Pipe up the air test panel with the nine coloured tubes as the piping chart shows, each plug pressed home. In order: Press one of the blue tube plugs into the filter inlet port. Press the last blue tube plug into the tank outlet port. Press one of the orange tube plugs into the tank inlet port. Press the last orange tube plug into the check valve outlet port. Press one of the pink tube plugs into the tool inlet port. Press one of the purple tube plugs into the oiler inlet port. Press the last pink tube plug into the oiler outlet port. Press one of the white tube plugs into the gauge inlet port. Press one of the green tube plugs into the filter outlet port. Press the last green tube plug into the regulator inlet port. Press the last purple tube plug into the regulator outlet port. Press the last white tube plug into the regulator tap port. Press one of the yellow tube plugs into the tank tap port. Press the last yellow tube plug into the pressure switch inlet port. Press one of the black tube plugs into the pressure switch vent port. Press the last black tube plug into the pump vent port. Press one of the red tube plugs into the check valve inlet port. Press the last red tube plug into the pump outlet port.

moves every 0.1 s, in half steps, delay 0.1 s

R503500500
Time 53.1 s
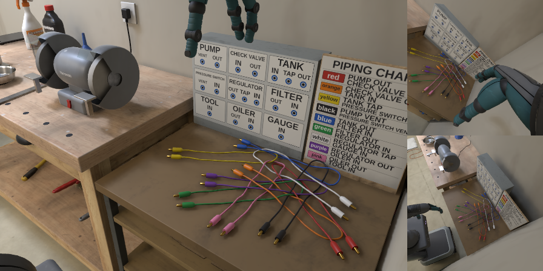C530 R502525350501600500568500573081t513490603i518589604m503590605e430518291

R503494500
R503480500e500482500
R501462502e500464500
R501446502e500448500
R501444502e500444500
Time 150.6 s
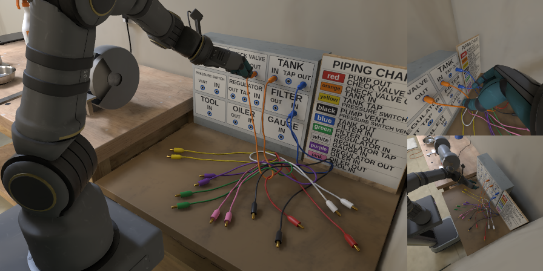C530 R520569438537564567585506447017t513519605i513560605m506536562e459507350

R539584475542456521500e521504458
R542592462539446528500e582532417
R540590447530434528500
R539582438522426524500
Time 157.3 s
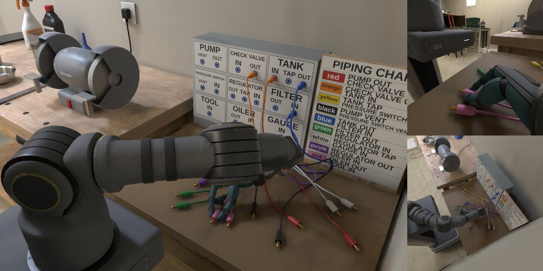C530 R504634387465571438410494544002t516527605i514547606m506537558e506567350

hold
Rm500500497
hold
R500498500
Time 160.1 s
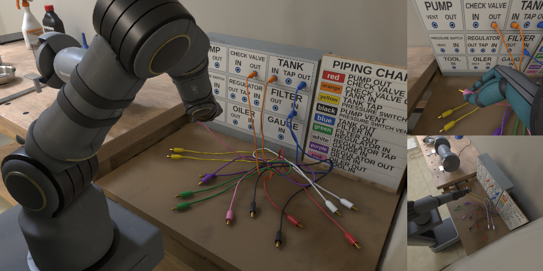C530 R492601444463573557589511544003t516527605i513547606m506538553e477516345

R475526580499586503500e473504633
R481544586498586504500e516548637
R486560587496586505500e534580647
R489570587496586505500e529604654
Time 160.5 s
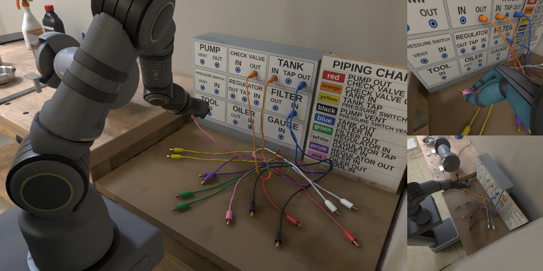C530 R490607459492572569599514496003t516528605i513548606m506538553e476520367

R492572588496586505500
R497566585498578504500
R503558579499566503500
R514542567501548502500
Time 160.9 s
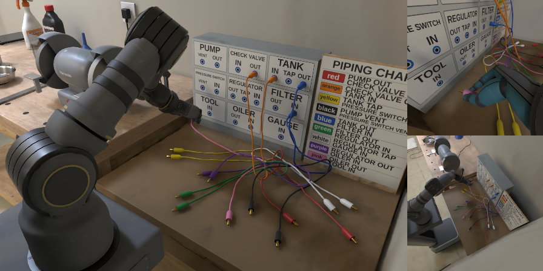C530 R490617474521573565586517452003t516528605i513548606m506538553e476539391

R521528555501532502500
R521514541
R517506527
R511502514
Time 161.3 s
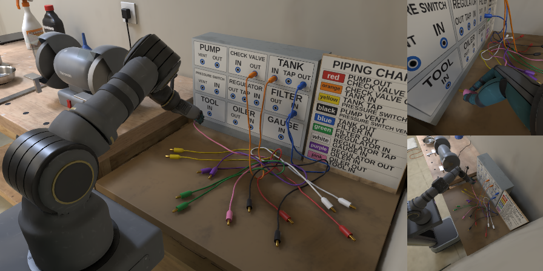C530 R493621482529574561579518441003t516528605i513548606m506538553e472549399

Rt500517494i503482493
Rt500512497i502487496
Rt500512496
Ri499486495
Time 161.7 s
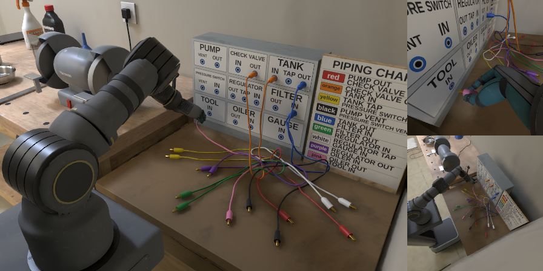C530 R494621482529573561579518441004t515527605i514549607m506538553e472550399

Rt502512496
hold
hold
hold
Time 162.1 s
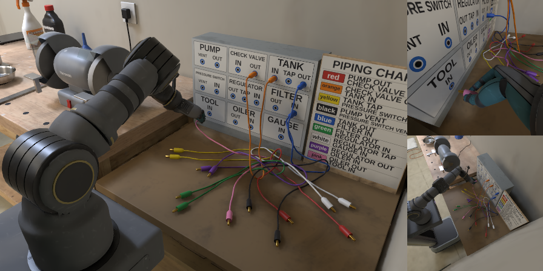C530 R494621482529573561579518441004t515527605i513548607m506538553e472550399

hold
hold
hold
hold
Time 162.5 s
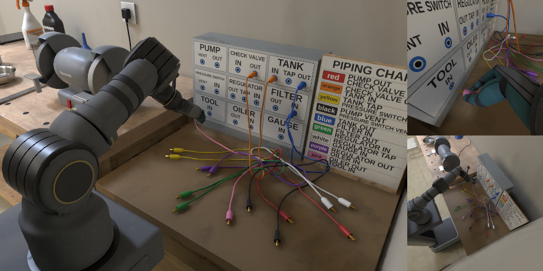C530 R494621482529573561579518441004t516527605i513548607m506538553e472550399

hold
R507498507504508495500
R511498514507516493500
R513498518507516493500
R514498515
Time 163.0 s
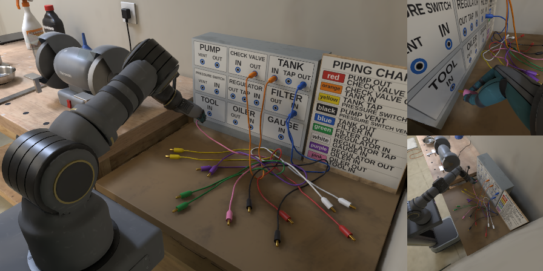C530 R495621484534571561576517437004t516527605i513548607m506538553e470552401

R512498511
R510500508
hold
R505502504
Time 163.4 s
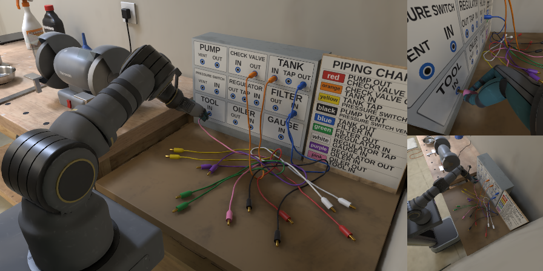C530 R497621486537570561575517436004t516527605i513548607m506538553e469554402

R505500504
R506498506
hold
hold
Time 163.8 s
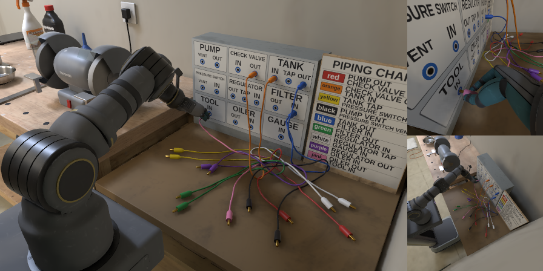C530 R498621487537570561575517436004t515527605i513548607m506538553e469555402

Rt502514496i503485495
Rt502516495i503482494
Rt502518494i503480492
Rt502519493i503477490
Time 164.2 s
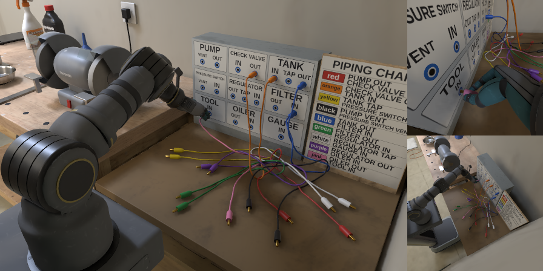C530 R498621487537570561575517436003t515528605i513548607m506538553e469555402

Rt502522491i504476489
Rt503522491i503475488
R502500503
R503500505500502500500i504476489
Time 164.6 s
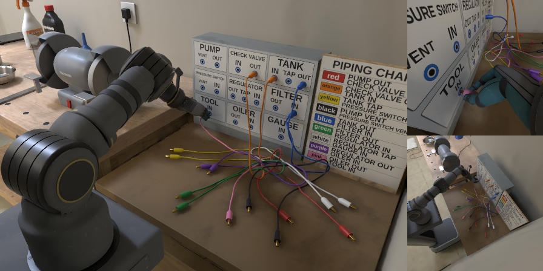C530 R498621487537570561575517436003t516528605i513548607m506538553e469555402

R505500508500504500500
R509498514500508500500
R511498517500512500500
R511500517500514500500
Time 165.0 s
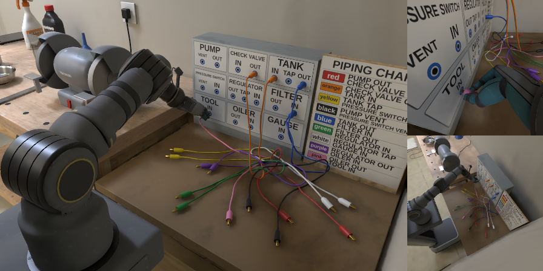C530 R498621488538570560573517434003t516529605i513548607m506538553e467558404

R511500517500514500500
R512500516502510499500
R511500514502508499500
R512500511t506518493
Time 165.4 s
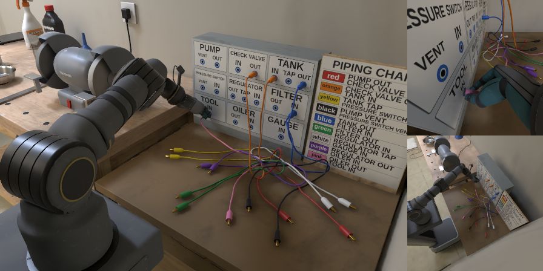C530 R499621489543570557568517428002t513530604i513550607m506538553e463563406

hold
hold
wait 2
R505498508
hold
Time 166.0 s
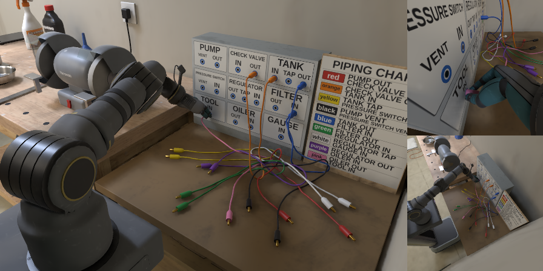C530 R499621490544570556567517427002t513530604i513550607m506538553e462564407

R508496509
R510496508
R511500507
R511502507t508518493
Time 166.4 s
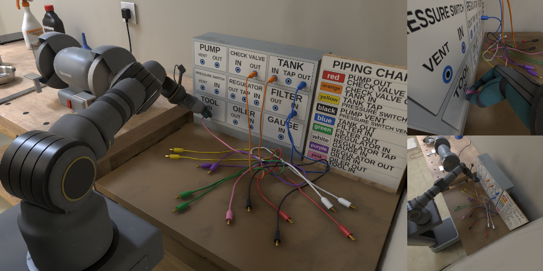C530 R499621490544570556567517427001t513531604i513551607m506538553e462564407

R511504507
R511506510
R507504512t502519492i505473488
hold
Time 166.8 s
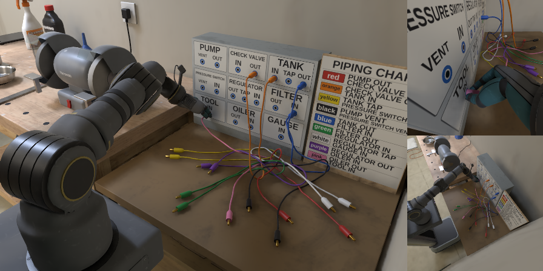C530 R499621490544570556567517427001t513531604i513551607m506538553e462565407

R507502512
R510502508
hold
hold
hold
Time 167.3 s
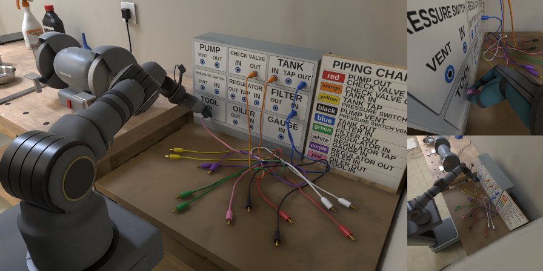C530 R500621491544570556566517427000t510532603i513552607m506538553e461565407

R509502506500500500500t502509497i502485495
Rt501500500i500499500
Rt500499500i500501500
Rt501498500i500501500
Rt502497500i500501499
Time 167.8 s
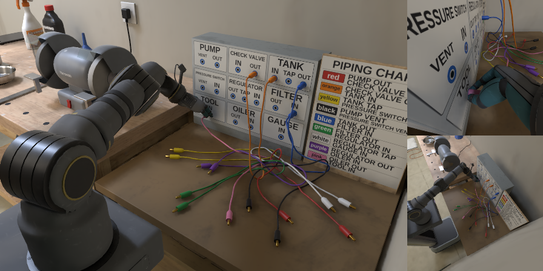C530 R500621491544570556566517427002t508532602i512554608m506538553e461565407

Rt502496501i500501499
Rt504487502i500508498m500498503
Rt505481502i500509497m500499503
Rt507478503i501507498m500500505
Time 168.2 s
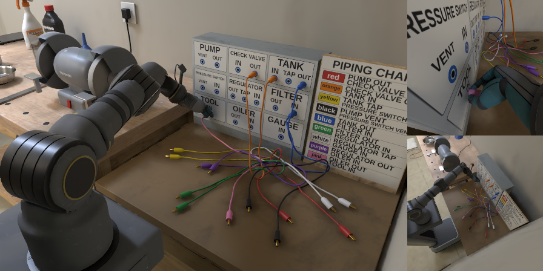C530 R500621491544570556566517427005t508530602i512558606m506537554e461565407

Rt508478502i500501499m500500505
R504496502t510480502i500498501m500500505
R500488500t513482502i500497501m499499504
R494474494t514484502m499500503
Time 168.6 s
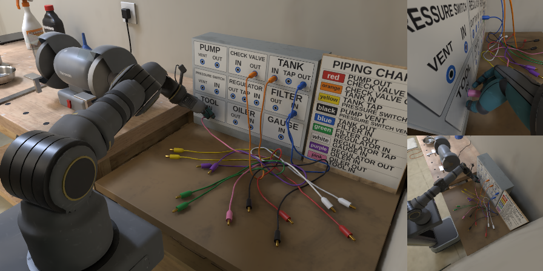C530 R500621491543570556567517428020t506517603i512561605m506537560e462564407

R488458484501498502500t516487501
R484448475500490500500t516492500m500500501
R488442463500476500500t513497500
R491446452499458498500t505503500
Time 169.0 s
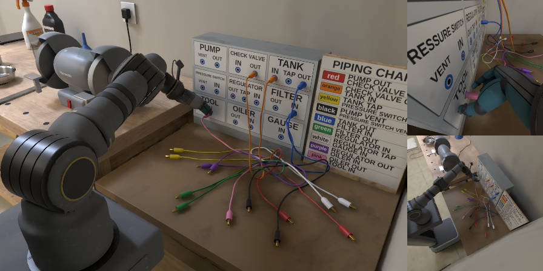C530 R497614488541570558570517430032t520504604i513560605m505537562e467553403

R499452442498440497500t494511501
R502458435497428495500t491514500e558388390
R505462433497420495500t491512500
R507462432497418495500
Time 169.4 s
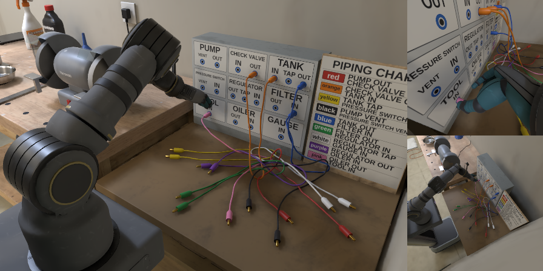C530 R496606480521570568590514458022t516514605i513560605m505537562e477534386

R505462433497416495500
R504462431498416494500
R503460430500416496500
R502460428500416496500e494454386
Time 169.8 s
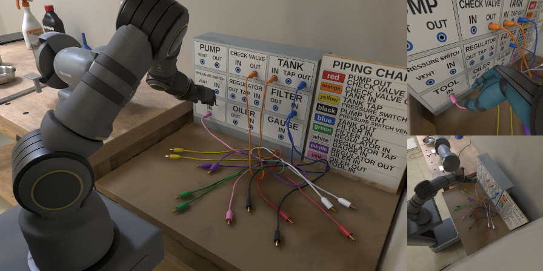C530 R496600468490570570599510505017t513519605i513560605m505536562e477520366

R503460427500416496500
R504466429501414494500
R508472431504414495500
R514482437507414496500
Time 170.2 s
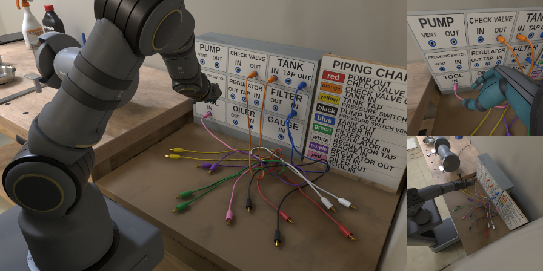C530 R495594456460571557586507551017t513519605i513560605m505536562e480518348

R523494443507416496500
R529508449510416496500
R533522448510416496500
R536534449511416498500
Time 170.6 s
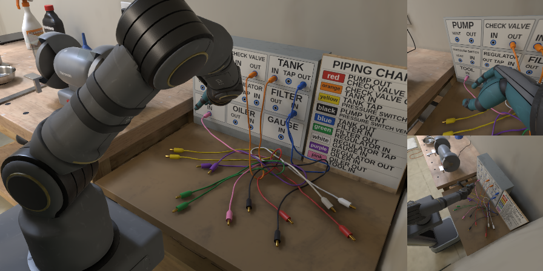C530 R497593446441571538556503583017t513519605i513560605m505536562e487524341

R538548448511416498500
R542566454509420499500
R549586465509424499500
R553602479508432502500
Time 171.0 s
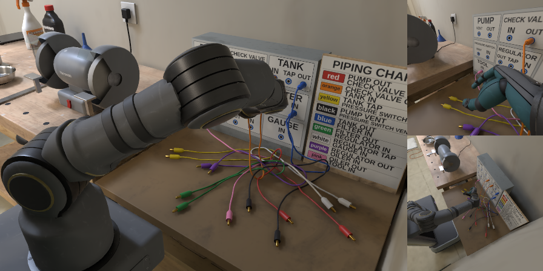C530 R504602436430571507505496600017t513519605i513560605m505536562e501545346

R554610492508440502500
R548602501506454501500
R535580504504466500500
R523550502502480499500
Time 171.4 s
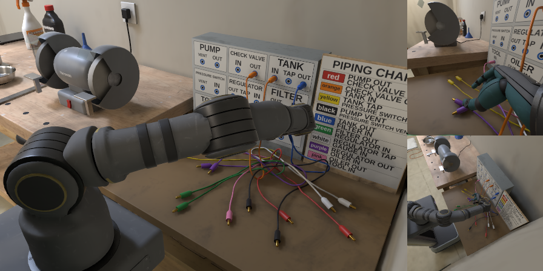C530 R513619434430570486472491596017t513519605i513560605m505536562e504567364

R510524501
hold
R501500502500500500500
hold
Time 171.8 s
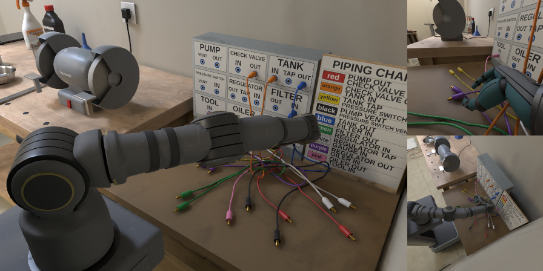C530 R515624434432571482466491594017t513519605i513560605m505536562e502572368

hold
R500500500
R493500497501496497500t500505500i500495500
R481502493502486492500t500505499i500494499
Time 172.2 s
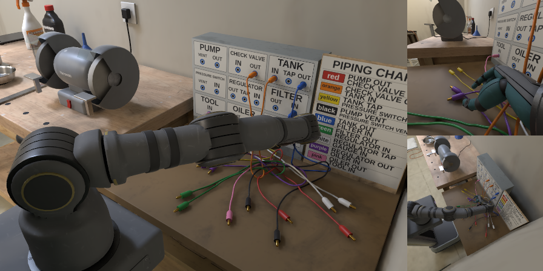C530 R515624434432571482466491594017t513519605i513560605m505536562e502572368

R462504489505474485500t500501500i500498500
R443508481508462476500t500503499i500497499
R435512480512458474500t500509498i501491498m500500499
R441516481511460476500t500502500i500498500m500500501
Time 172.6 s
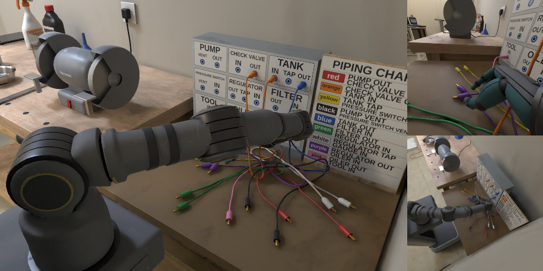C530 R508626432442578475451492587011t513523604i513555605m505536562e503565365

R458522486509472485500t501508498i501492498m500500499
R479528492t500496501i499505501m500500501
R493530497
R501526502
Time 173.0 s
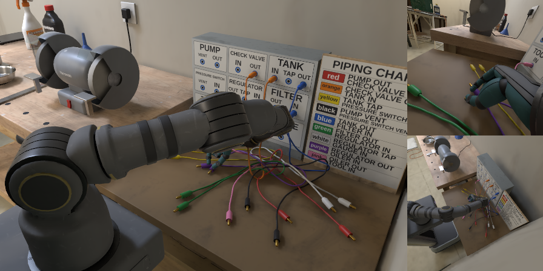C530 R502630429454584471437493578004t513527603i513551604m505536562e503563364

R507520507
R510512512
R511506514
R510502512
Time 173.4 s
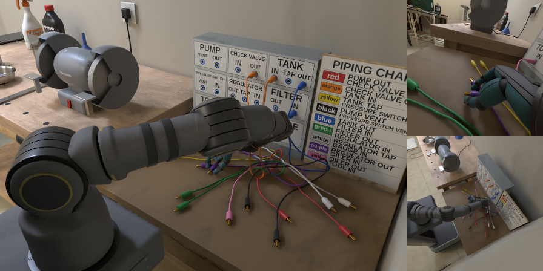C530 R503633430454584471437493578010t513524604i513555605m505537563e503566367

R508500509
hold
hold
hold
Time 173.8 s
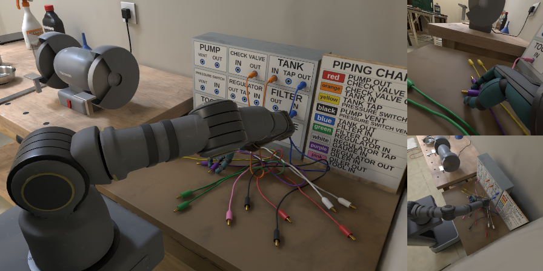C530 R504633432454584471437493578010t513524604i513555605m505537563e502567369

hold
R503498501t500502500i500498500
R504498502t500504500i500496500
Rt500504500
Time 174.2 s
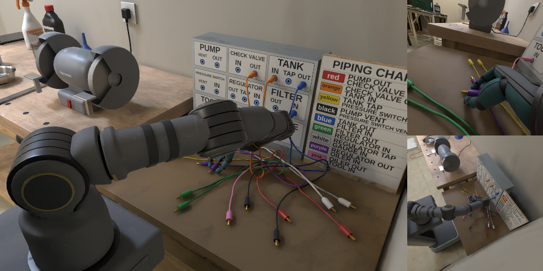C530 R504633432454584471438493578009t513524604i513555605m505537563e502567369

Rt500504500i501496500
R501500502t500504500i501496500
Rt500502499i500498499
Rt501508497i501492497m500500498
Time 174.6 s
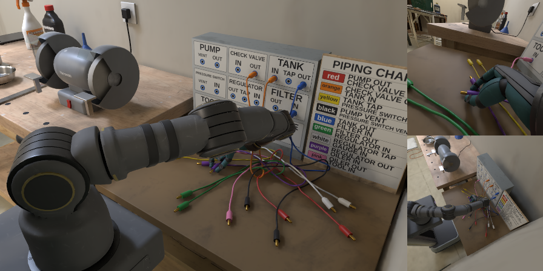C530 R505633432454584471437493578004t513527605i513551606m505536563e502568369

Rt501513495i502487495m500500497
Rt501513495
Rt501513496i502487496m500500497
Ri502487495m500500497
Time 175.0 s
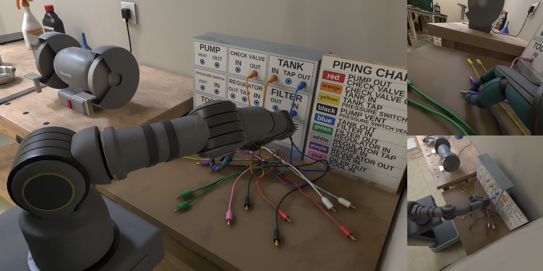C530 R505633432454584471437493578002t513529604i514550605m505537560e502568369

Rt501513496
Rt501515495i502486494m500500497
Ri502486495
Rt501507498i501493498m500500499
